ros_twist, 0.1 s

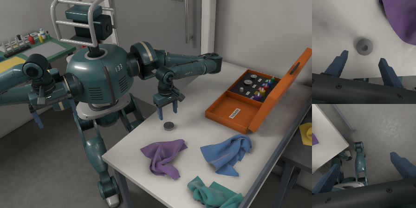R 299 -239 291, 0 0 -100, 0 -100 0, 110. L 280 202 86, -1 0 -100, 8 -100 0, 67. Base. Camera 1107 -211 879, -72 31 -62, 46 88 -9

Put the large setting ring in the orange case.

right_twist: {linear: {x: 0.000, y: 0.000, z: 0.000}, angular: {x: 0.00, y: 0.00, z: 0.00}}
right_gripper: {position: 0.110}
left_twist: {linear: {x: -0.004, y: -0.004, z: -0.102}, angular: {x: -0.01, y: -0.05, z: 0.00}}
left_gripper: {position: 0.067}
cmd_vel: {linear: {x: 0.000, y: 0.000}, angular: {z: 0.00}}
